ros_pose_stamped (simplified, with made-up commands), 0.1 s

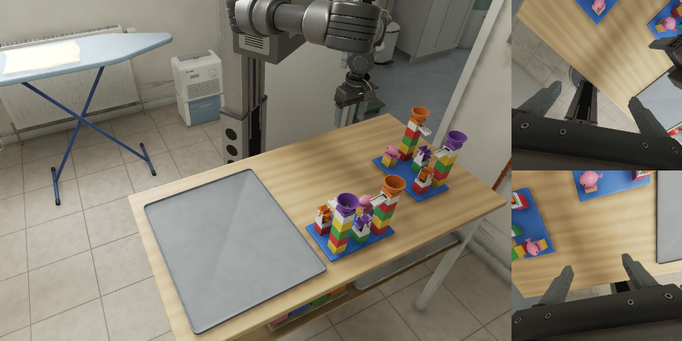R 396 -169 286, 0 0 -100, -51 -86 0, 80. L 317 -11 412, 0 0 -100, 0 -100 0, 110. Base. Camera 656 -1144 953, -39 62 -68, 85 53 1
right_pose: {position: {x: 0.3963, y: -0.1690, z: 0.2864}, orientation: {x: -0.964, y: 0.265, z: -0.001, w: 0.001}}
right_gripper: {position: 0.0798}
left_pose: {position: {x: 0.3167, y: -0.0115, z: 0.4116}, orientation: {x: -1.000, y: 0.000, z: 0.000, w: 0.000}}
left_gripper: {position: 0.1100}
base: {forward: 0.0000, left: 0.0000, turn_left: 0.000}

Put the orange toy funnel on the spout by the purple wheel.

finished: true
